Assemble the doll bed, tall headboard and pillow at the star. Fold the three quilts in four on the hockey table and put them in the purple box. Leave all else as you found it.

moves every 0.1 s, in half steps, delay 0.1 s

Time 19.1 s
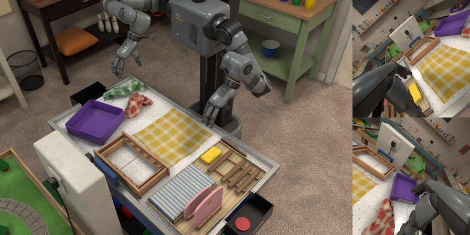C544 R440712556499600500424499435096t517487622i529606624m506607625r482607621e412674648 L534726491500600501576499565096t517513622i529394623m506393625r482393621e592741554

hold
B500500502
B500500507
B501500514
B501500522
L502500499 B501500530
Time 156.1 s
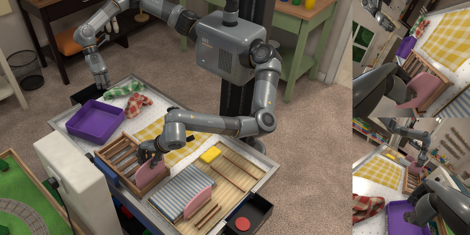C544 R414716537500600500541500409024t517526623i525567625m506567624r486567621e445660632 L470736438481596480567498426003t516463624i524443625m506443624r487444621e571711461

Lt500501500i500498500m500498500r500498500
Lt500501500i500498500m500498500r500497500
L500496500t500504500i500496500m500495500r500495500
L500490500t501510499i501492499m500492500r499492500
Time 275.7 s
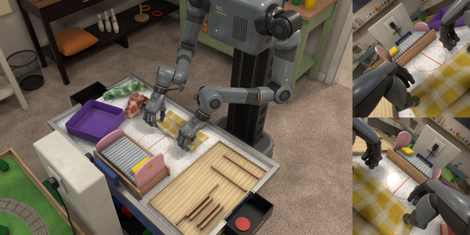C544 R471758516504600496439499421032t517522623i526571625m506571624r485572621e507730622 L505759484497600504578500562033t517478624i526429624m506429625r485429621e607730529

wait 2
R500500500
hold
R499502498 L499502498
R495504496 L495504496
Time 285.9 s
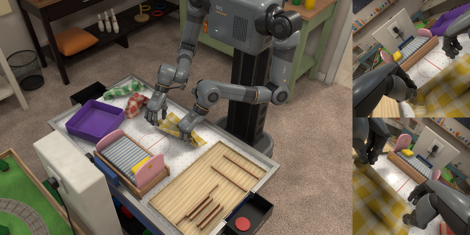C544 R473756516504600496439500421035t517521624i526572624m506572625r485572621e508730622 L503750484497600504578500562000t516461624i524448625m506448625r487452621e604730527

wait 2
R497502495
R494506489
R492510484501500502500
R490512480
R491516482e485494488
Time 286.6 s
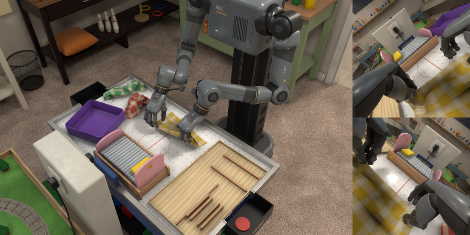C544 R472757514504600497439500421035t517521624i526572624m506572625r485572621e507730620 L503750484497600504578500562000t516461624i524448625m506448625r487452621e604729527

R493518486e479494495
R494516492
R498514496
hold
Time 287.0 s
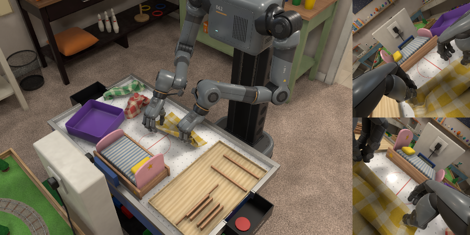C544 R470761511503600497439500421035t517521624i526572624m506572625r485572621e504729618 L503750484497600504578500562000t516461624i524448625m506448625r487452621e604730527

hold
R500500500
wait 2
R500502500
R500504500
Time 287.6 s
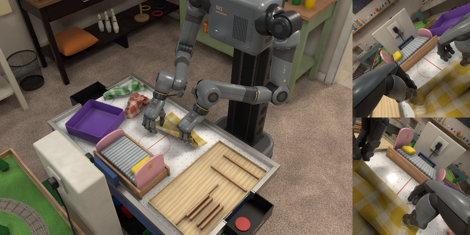C544 R470761511503600497439499421035t517521624i526572624m506572625r485572621e504729618 L503750484497600504578500562000t516461624i524448625m506448625r487452621e604730527

R500506500
R500506500
R502506499
R500506500
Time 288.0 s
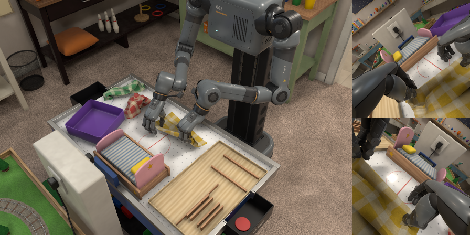C544 R470762511503600497439499421035t517521624i526572624m506572625r485572621e505729618 L503750484497600504578500562000t516461624i524448625m506448625r487452621e604729527

R500506500
hold
hold
R501506502t500506500i500496501m500494500r500495500
R502506504
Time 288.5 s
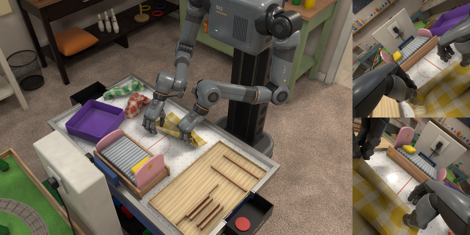C544 R470762511503600497439500421035t517521624i526572624m506572625r485572621e504729618 L503750484497600504578500562000t516461624i524448625m506448625r487452621e604730527

R503506505t500506500i500495500m500494500r500495500
R503506505t500506500i499493500m500494500r500495500
R503506505t500505500i499493500m500494500r500495500
R503506505t500505500i499494500m500494500r500495500
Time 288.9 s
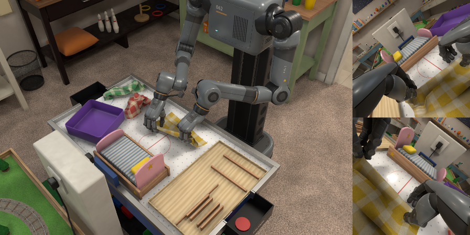C544 R471762512503600497439500421020t516527624i525564625m506563625r486565621e505729619 L503750484497600504578500562000t516461624i524448625m506448625r487452621e604730527

R503506505t500506499i499493499m500494499r500495500
R503506505t500506500i499493500m500494500r500495500
R503508505t500506500i499494500m500494500r500495500
R503506505t501506500i499494500m500495500r500495500
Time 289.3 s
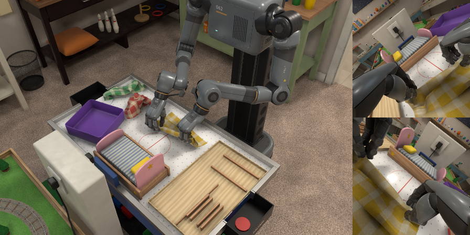C544 R472762513503600497439499421009t516532624i524558626m506556625r486559621e506729620 L503750484497600504578500562000t516461624i524448625m506448625r487452621e604730527

Rt501507500i499492499m500494500r500495500
Rt500507500i499492499m500494500r500495500
Rt500507500i499494499m500494500r500494500
Rt501509498i499493498m500497499r501493500
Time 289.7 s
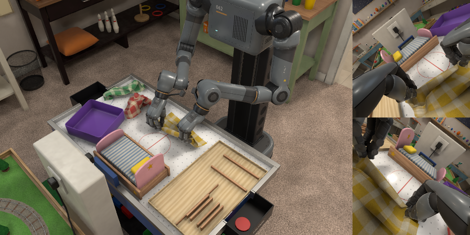C544 R472762513503600496439499421000t516535625i524553626m506551626r487553621e506729621 L503750484497600504578500562000t516461624i524448625m506448625r487452621e604730527

Rt502519493i499488495m500493496
Rt503528489i499483493m500491495
R499508503t504530488i499482492m500490495
hold
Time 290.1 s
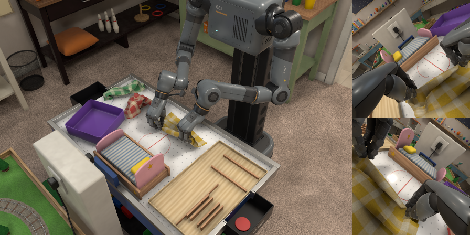C544 R472762513503600496439499421000t516535625i524550625m506550626r487547621e506729620 L503750484497600504578500562000t516461624i524448625m506448625r487452621e604730527

hold
R499506503
R499502503
R499498503
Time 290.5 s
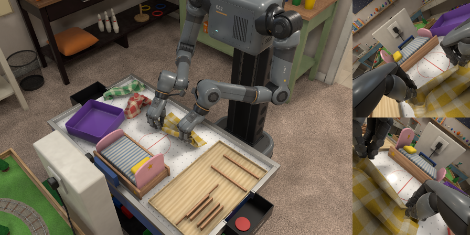C544 R472762513503600497439499421000t516537625i524551625m506551626r487547621e506729621 L503750484497600504578500562000t516461624i524448625m506448625r487452621e604730527

R499492503
R498486501
R498482501
R500482500500498500500
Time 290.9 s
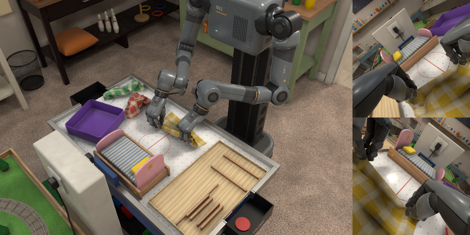C544 R472760513503600497439500421000t516537625i524551625m506551626r487547621e506729621 L503750484497600504578500562000t516461624i524448625m506448625r487452621e604730527

R500484500
R500490500
R500494500
R500496500
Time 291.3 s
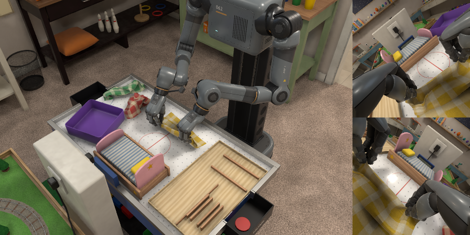C544 R472757513503600497439500421000t516537625i524551625m506551626r487547621e505729620 L503750484497600504578500562000t516461624i524448625m506448625r487452621e604730527

hold
hold
hold
hold
hold
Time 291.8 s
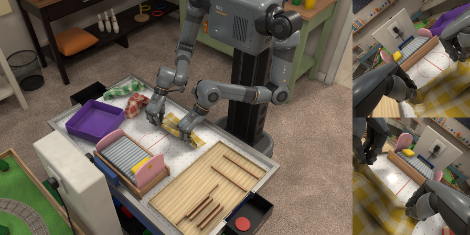C544 R472757513503600497439499421000t516537625i524551625m506551626r487547621e505729620 L503750484497600504578500562000t516461624i524448625m506448625r487452621e604730527

hold
hold
hold
hold
hold
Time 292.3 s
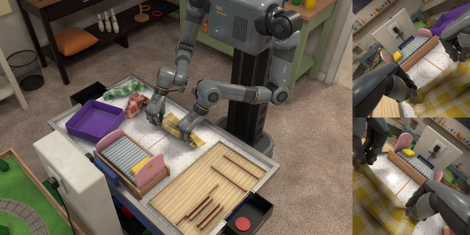C544 R472757513503600497439500421000t515537625i524551625m506551626r487547621e505729620 L503750484497600504578500562000t516461624i524448625m506448625r487452621e604730527

hold
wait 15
R503494501 L501496502
R504486503 L505490504500498500500
R505478506 L509484509
